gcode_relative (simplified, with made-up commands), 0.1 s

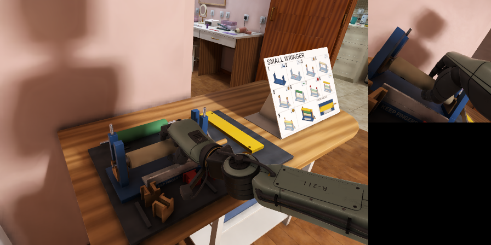R 671 136 85, 69 2 -72, 72 0 69, 25, tips 19 27 149, 19 87 150, 8 54 75, -13 51 67. Base. Camera 219 388 474, 71 -48 -51, -55 -84 2

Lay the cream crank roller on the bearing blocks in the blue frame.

G91 G1 X-0.8 Y0.2 Z0.6 A0.1 B0.0 C0.7 S25.1
M100 (index) -0.2 1.5 -0.8
